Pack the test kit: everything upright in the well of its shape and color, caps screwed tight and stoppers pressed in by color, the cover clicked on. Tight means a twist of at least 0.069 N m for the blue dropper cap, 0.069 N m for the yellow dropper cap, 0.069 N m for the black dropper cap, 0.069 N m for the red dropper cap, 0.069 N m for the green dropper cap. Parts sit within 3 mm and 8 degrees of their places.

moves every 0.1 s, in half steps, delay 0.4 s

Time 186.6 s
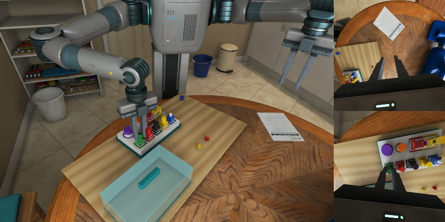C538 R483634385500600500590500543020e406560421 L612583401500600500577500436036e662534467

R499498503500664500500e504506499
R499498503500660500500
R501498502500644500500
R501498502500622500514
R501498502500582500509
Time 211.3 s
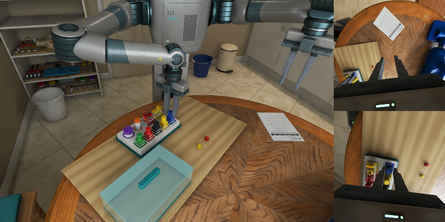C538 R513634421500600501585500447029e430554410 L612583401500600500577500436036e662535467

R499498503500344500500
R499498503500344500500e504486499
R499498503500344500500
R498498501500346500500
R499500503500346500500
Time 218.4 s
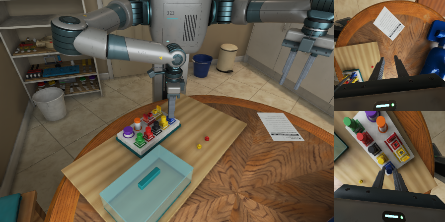C538 R513634420500600500483500599029e431548410 L612583401500600500577500436036e662535467

R501498502499350498500
R501498502499364498500e504488500
R499500503500386500481
R498498501500422500500
hold
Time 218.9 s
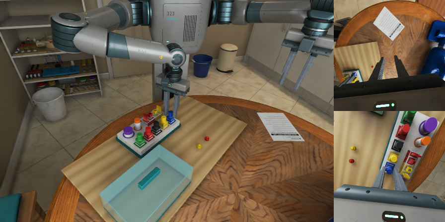C538 R513634421500600500408500539029e431546410 L612583401500600500577500436036e662535467

hold
hold
hold
hold
hold
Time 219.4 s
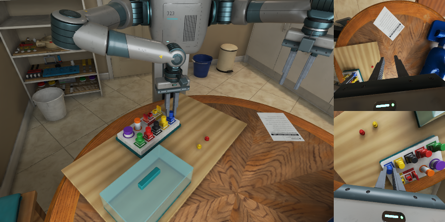C538 R513634421500600500404500470020e432544410 L612583401500600500577500436036e662535467

R499500503498528501500
R499500503498560501500
R499500503500600500500
R499500503500628500500e502512499
R498500501500646500500
R498500501500654500500
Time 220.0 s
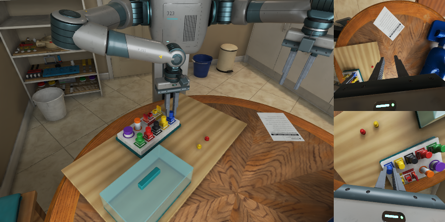C538 R513634420500600500404500473020e432544410 L612583401500600500577500436036e662535467

R499498503500658500500e502510499
R499498503500660500500
R499498503500660500500
R499500503500660500500
R499500503500658500500e500512500
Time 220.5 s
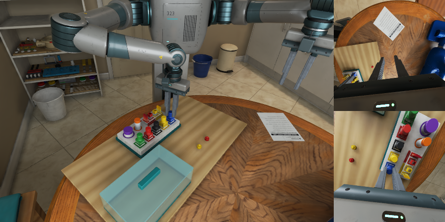C538 R513634420500600500416500555020e431546410 L612583401500600500577500436036e662535467

R499500503500658500500
R499498503500658500500
R499498503500660500500
R501498502500660500500e496514500
R501498502500660500500
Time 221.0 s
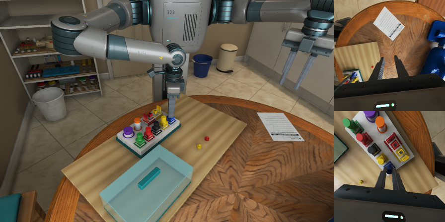C538 R513634420500600500505500600020e431549410 L612583401500600500577500436036e662534467

R501498502500660500500
R499498503499660498500
R499500503499660498500e493518503
R499500503499658498500
R499500503499654498500
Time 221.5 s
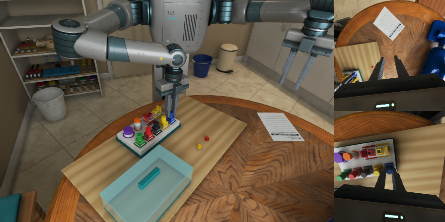C538 R513634420499600500589501546020e431551410 L612583401500600500577500436036e662535467

R501498502499640498500e494514502
R501498502499618498500
R501498502500580500500
hold
R501498502500520500500
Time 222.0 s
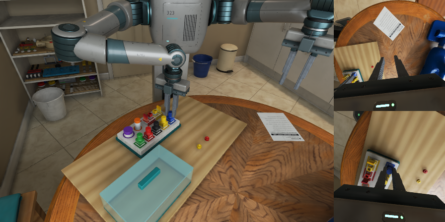C538 R513635421500600500585500447020e430554410 L612583401500600500577500436036e662535467

hold
R498498501
hold
R498498501500504500500
R498498501500512500500
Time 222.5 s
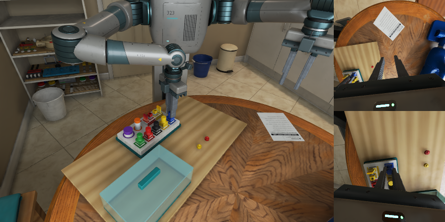C538 R513635421500600500555500417020e429556410 L612583401500600500577500436036e662535467

R498498501500520500500
R498498501500528500500
R499498503500530500500
hold
hold
hold
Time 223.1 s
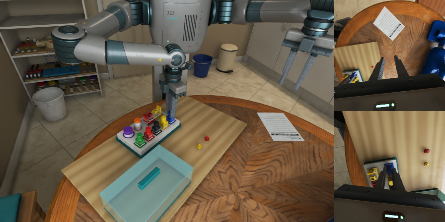C538 R513635421500600501552500414020e429556410 L612583401500600500577500436036e662535467

hold
R498498501500502500500
hold
R498498501500502500514
R499498503500502500511
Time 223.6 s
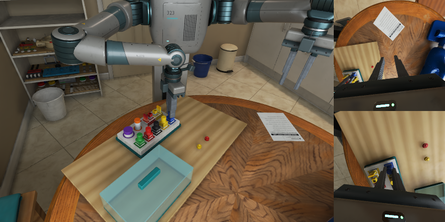C538 R513634421500600501540500408020e429556410 L612583401500600500577500436036e662535467

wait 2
R501494502 L497498503500498500500
R500478500 L490502512500488500500
R500454500e499466498 L481506524500474500500
R503418497 L471512541500454500500
R510400488498498501500 L461516556500438500500
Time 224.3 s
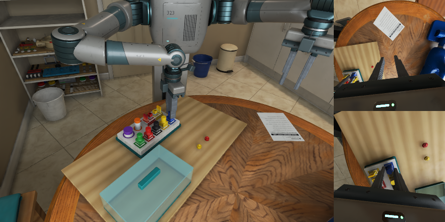C538 R513634421500600501539501408031e429556410 L612583401500600500577500436036e662535467

R537422462 L453518563500426500500e508498510
R561466436500498500493 L451520568500422500500
R577518417500498500500 L449522569500420500500
R585552408500496500500 L450524566501422502500
R585570408 L458520557501432502500
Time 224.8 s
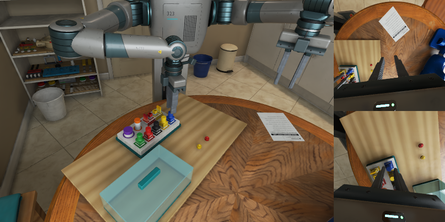C538 R513625420500600500539500408031e429550410 L609585405500600500587500451036e663535468

R585578408 L464512546501446502500
R583580410497498499500 L477506530501466502500
R579582414497496499500 L487502518
R562574431e576542497
R543564451e558536499
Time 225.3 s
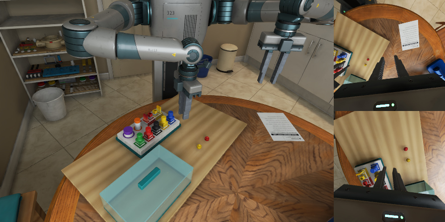C538 R527626406500600501541501409024e442551407 L600589417500600499600500500036e665535470

R524542474
hold
hold
hold
hold
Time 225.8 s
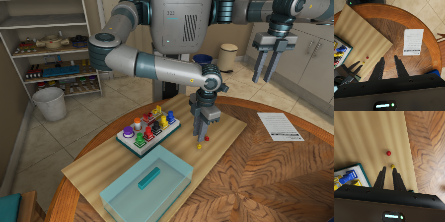C538 R541640391500600501543501410024e458559405 L597590421500600500599500515036e665535470

R497500499
R497508499
R497516497498500501500
R497522499
R497524499
R498518501
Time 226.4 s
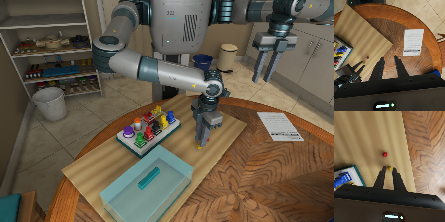C538 R543643389500600500543500410024e460561405 L597590421499600500599501515036e665535471

hold
hold
hold
R499498503500500500476
hold
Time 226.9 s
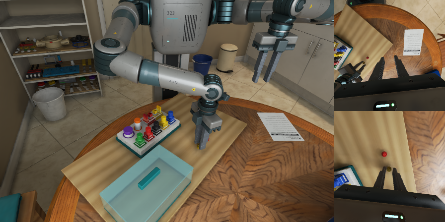C538 R542647388500600500543500410024e461563406 L597590421499600500599501515036e665535470

hold
hold
hold
hold
R494484502503502490500 L480498497500488500497
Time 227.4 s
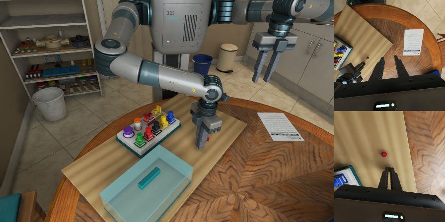C538 R542648388500600500543500410009e461564406 L597590421499600500599501515036e665535470

R490466506507504480500 L457500493500472500500
R477436513518508457500 L416502483501448497507
R466410522529512435500 L385504473504428500500e421480417
R455390528536514415500 L373506471520422507500e415490413
R448380531538516404500 L376506473536424522500e426510425
R446374533538516398500 L390504476550430536500
R446370533535518397500 L399504477555434549500
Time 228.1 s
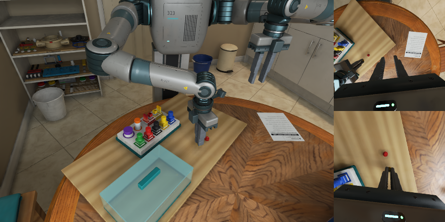C538 R541643390511599504541499409009e454564406 L591591419500600500595500530033e662534467

R446370533533518395500 L403504477554436558500
R446370532530518394500 L403504477552438564500
R446372532528518393500 L403504477547438568500
R447378529525518396500 L403502477541438572500
R453398522518516414500 L403504477535438574500
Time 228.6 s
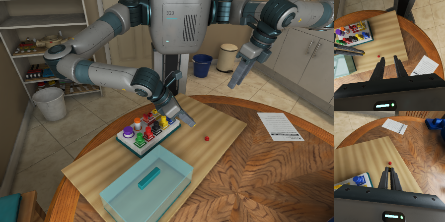C538 R532621396567571522531500405009e415574418 L568592414478595522570500571033e649536453

R463422516514512435500 L406502478528438579500
R478450510510508458500 L406502478523438581500e541640563
R490474506 L408502477517436583500
L408502477509436584500
R499494503500500496500 L412502478503438580500
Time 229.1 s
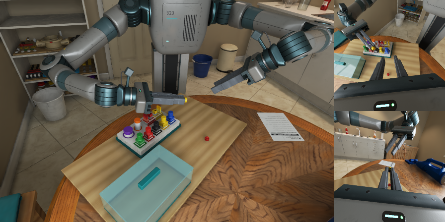C538 R522599401597514520520499402009e393593442 L549593409430566527536500593033e652555454

L429502482498448567500
L448500488497460553500
L468498495496474534500
hold
hold
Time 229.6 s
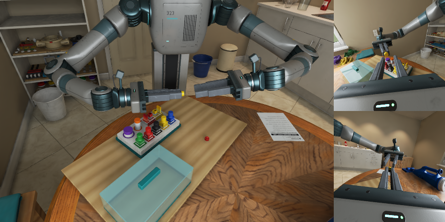C538 R520594402598500518518500402009e392601448 L531594405402519497497500600033e657583466

hold
hold
L501498502
hold
hold
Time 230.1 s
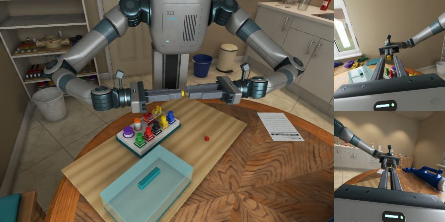C538 R520594402598500518518500402009e392601448 L526594403402500483483500598033e654600473

L503498501
R503498503 L503498503
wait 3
L501498502
hold
hold
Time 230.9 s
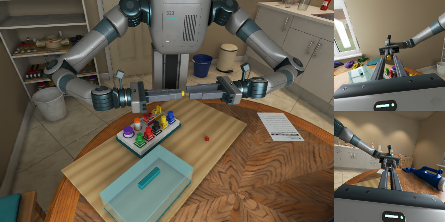C538 R520594402598500518518500402009e392601448 L526594403402500482482500598033e654601474

L492500501
L480502499
L471502498
L471500496
L478500498
L487498501
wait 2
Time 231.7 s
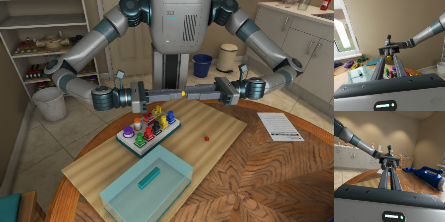C538 R521594402598500518518500402009e392601448 L524595403402500482482500598033e653601472

hold
L501498502500500500467
hold
hold
hold
hold
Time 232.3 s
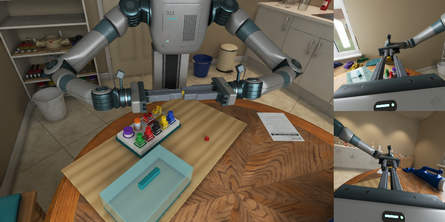C538 R521594402598500518518500402009e392601448 L521595402402500482482500598033e651601471

hold
R500498500500500500516
hold
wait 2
R494498502e501508504
R480498499e501516513
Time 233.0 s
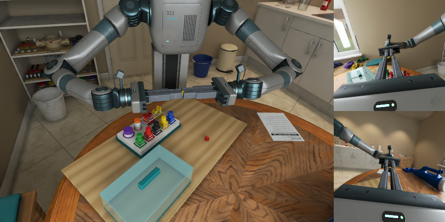C538 R520594402598500518518500402022e392601448 L521595402402500482482500598017e651601471

R467498493498498505500e497508510 L498500505500504496500
R455500483497494514500 L494504507501510487500
R437502464494486528500 L490510512503522469500
R412506444488476547500 L483518517502538450500e480392415
R386508421481468563500 L480524521500550434500
R367510410477462573500 L478530526498558422500
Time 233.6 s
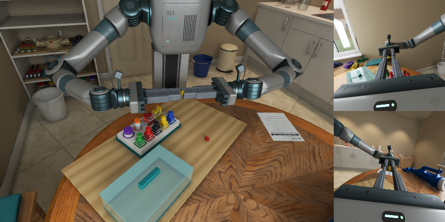C538 R518594402598500518518500402025e392602449 L521595402401500483483500599017e651601470

R355510401470458578500 L476532526491560416500
R348510400464458580500 L477532528484562414500
R346508399458456580500e573368406 L478532528476562415500
R344508399453456580500e570368420 L480530527469560420500
R343506397449456579500e563370435 L480530527462560423500
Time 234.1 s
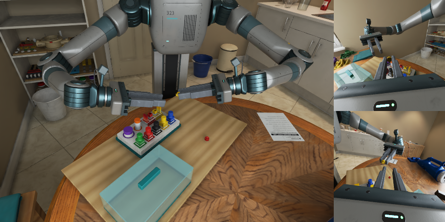C538 R502596391590529531533499406025e393588439 L518598405404529506507501600017e647583456

R340506396444456577500e546374457 L480530527457560427500
R339506392439454575500e527390475 L478530528449562429500
R336508391433454571500e504412494 L477530528445562433500
R349506402436456561500 L475532529441564441500
R377506419446464549500 L473532530442568449500
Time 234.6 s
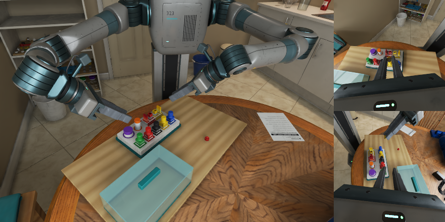C538 R474599371554576537559498419025e404565423 L513605410441575530546500589017e624555436

R414502443460474535500 L469536531450576464500
R453502467 L466542534464586479500e410482494
L462548540480596493500e435514493
R496498495493496505500 L461552543493602498500e450534491
L459554544498604501500e456544491
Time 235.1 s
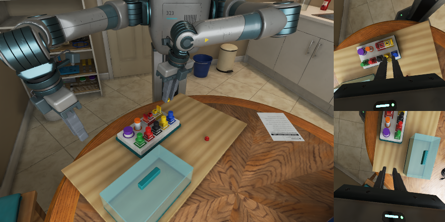C538 R445601351509599510579499439025e405549422 L508611415488598514578501562017e597534429

L459556544500602500500
L463554538500592500500
L473550530500572500500
L482538520501550502500
hold
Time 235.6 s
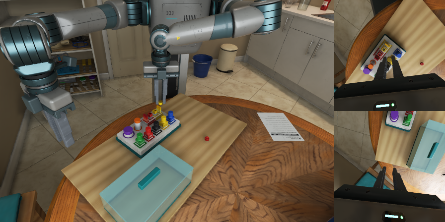C538 R439601347500600500583500444025e403548423 L501620422500600500600500506017e583534428

hold
hold
L501500504
hold
R501498502
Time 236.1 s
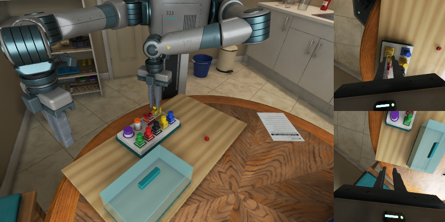C538 R439601347500600500583500444025e402548423 L495629427500600500592500460017e578542427

hold
L501500504
L502502506
L502508506
L501512504
L501516504
L503516501
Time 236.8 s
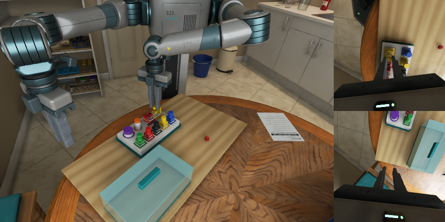C538 R439602347500600500583500445025e402548423 L495630427500600501591500459017e578542427

L503516501
L503514501
L501512502
L501514504
hold
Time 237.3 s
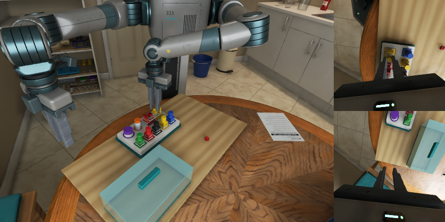C538 R439602347500600500583500445025e403548423 L495633427500600501591500459017e578544427

hold
hold
hold
L501504504
L501498504
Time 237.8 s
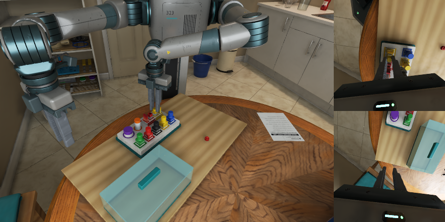C538 R439601347500600500583500445025e403548423 L495634427500600500591500459018e577545426

L501492504
L501488504
hold
L503488501
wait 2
L501498502
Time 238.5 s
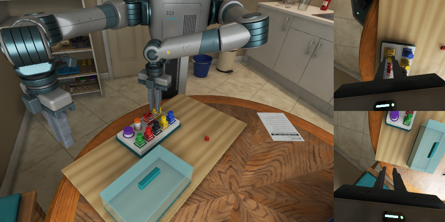C538 R438602346500600500583500445025e403549423 L495633427500600501591500459017e577545426

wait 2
L501504504
L501508504
L503510503
L501506502500500500515
L501502502500500500512
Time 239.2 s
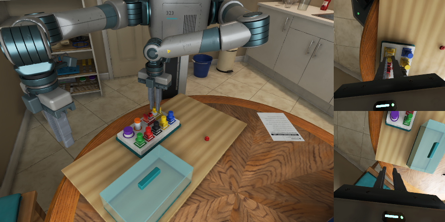C538 R438602346500600500583500445025e402548423 L495632427500600501591500459017e578544427

hold
hold
L503494501
L503478501e496482501
L510458498500494500500e505468502
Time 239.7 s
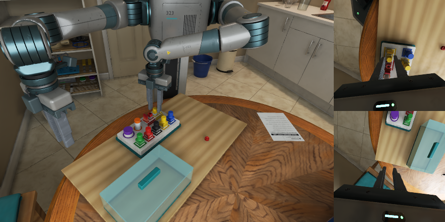C538 R439602346500600500583500445025e403548423 L495634427500600501591500459029e577545426

L542446482500470500500e542460503
L584446462500440500495
L622466445500414500500
L647490431500402500500
L656512427500396500500
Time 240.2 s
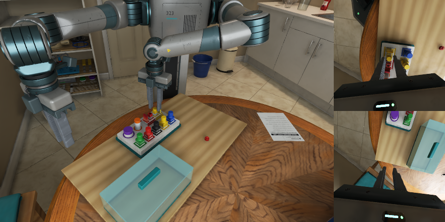C538 R438602346500600500583500445025e403549423 L496631427500600501592500460029e578543427

L660522426499394498500e634506526
L662526425499394498500e627510531
L660530426499394498500e618510534
L653548431499396498500
L635568440499402498500
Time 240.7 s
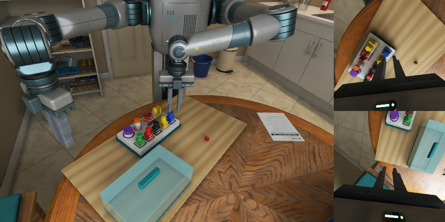C538 R439602346500600500583500445025e403548423 L519627416499600501599500515024e598538429

L596576459500426500500
L557572476
L524550491
L508528499
L503512503497498499500
